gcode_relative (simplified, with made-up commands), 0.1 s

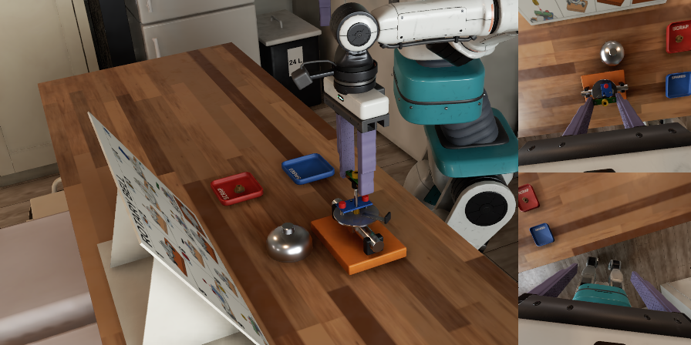R 304 19 1166, 0 0 -100, 0 -100 0, 128. L 266 582 1049, 0 0 -100, 43 -90 0, 53. Base. Camera 310 1528 1616, 11 -86 -50, -99 -7 -9

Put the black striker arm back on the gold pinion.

T2 G91 G1 X-0.1 Y-0.1 Z-1.9 A0.0 B0.0 C0.0 S47.4
